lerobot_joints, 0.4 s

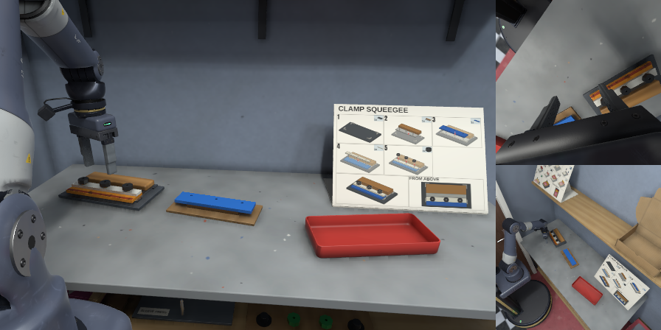R joints -14 33 87 0 60 42, 495 109 168, -1 0 -100, 47 88 -1, 77. Torso joints 528. Base. Camera -174 -291 458, 92 7 -38, 8 -100 1
{"j1.pos": -13.9, "j2.pos": 32.9, "j3.pos": 87.0, "j4.pos": 0.0, "j5.pos": 60.5, "j6.pos": 42.2, "grip.pos": 70, "t1.pos": 527.6, "forward.pos": 0.0, "left.pos": 0.0, "turn_left.pos": 0.0}

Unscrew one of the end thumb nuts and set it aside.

{"j1.pos": -11.9, "j2.pos": 43.5, "j3.pos": 74.4, "j4.pos": 0.0, "j5.pos": 62.2, "j6.pos": 91.9, "grip.pos": 36, "t1.pos": 527.6, "forward.pos": -0.1, "left.pos": -0.1, "turn_left.pos": 0.0}
